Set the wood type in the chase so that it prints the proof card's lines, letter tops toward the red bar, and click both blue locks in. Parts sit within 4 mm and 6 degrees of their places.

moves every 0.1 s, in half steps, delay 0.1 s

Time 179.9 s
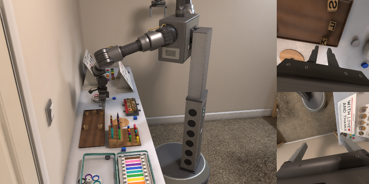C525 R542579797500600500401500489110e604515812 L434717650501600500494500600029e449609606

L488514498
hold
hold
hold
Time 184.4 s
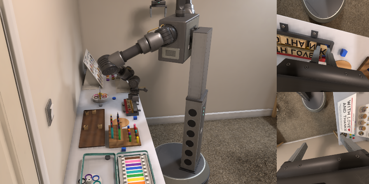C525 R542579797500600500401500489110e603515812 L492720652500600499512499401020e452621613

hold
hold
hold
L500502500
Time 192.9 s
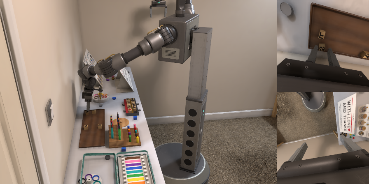C525 R542579798500600500401500489110e604515812 L407717648489599497522500403033e454624610

L490516499499476502500
L496506499
hold
hold
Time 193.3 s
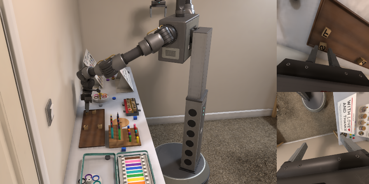C525 R543579798500600500401500489110e604515812 L406719648489599496533499406033e454626613

L500500500
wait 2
L499508502
L499518502
L500522500
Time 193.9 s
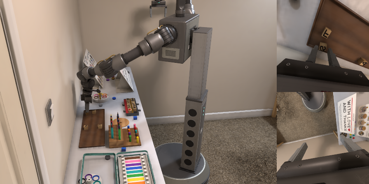C525 R543579798500600500401500489110e604515812 L406721648489599496533500405033e454626614

L500518500
L500512500
L499506502500502500467
hold
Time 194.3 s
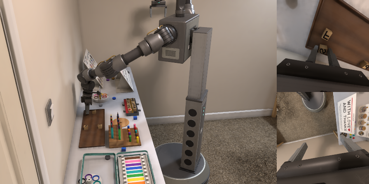C525 R542579798500600500401500489110e604515812 L406724648489599496532499405033e455628616

hold
hold
hold
hold
L501496498
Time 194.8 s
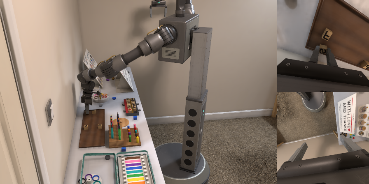C525 R542579798500600500401500489110e604515812 L405724649489599496532499405024e455628616

L501476498
L506452500500502500500e493474472
L533444503502518501500e497470448
L567450502500540500500
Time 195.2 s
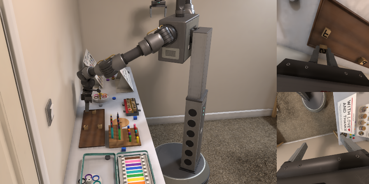C525 R542579798500600500401500489110e604515812 L408716649488599496527500404024e454624609

L599464503501558498500
L618478503501568498500
L628488505501574498500
L628492505499574497500
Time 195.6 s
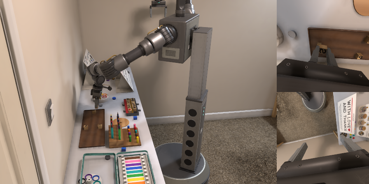C525 R543579797500600500401500489110e603515812 L430710649487599502482500402024e459622594

L630496506499576497500
L630500506499576497500
L628504505501574498500
L628508505501574498500e516512484
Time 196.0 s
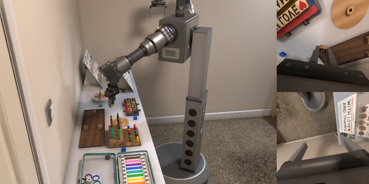C525 R543579798500600500401500489110e603515812 L457710650490599508433499425024e463623587

L628510505501574498500
L625512506501572498500
L621516505501570498500
L607518502500562500500
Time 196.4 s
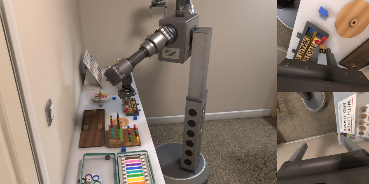C525 R543579798500600500401500489110e603515812 L483712651496599512405500469024e467629586

L571528502500542500500
L532536501500520500500
L509528499
hold
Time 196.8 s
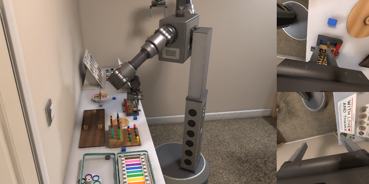C525 R543579798500600500401500489110e603515812 L493718651498599512401500489024e471634586

L500502500
hold
hold
hold
hold
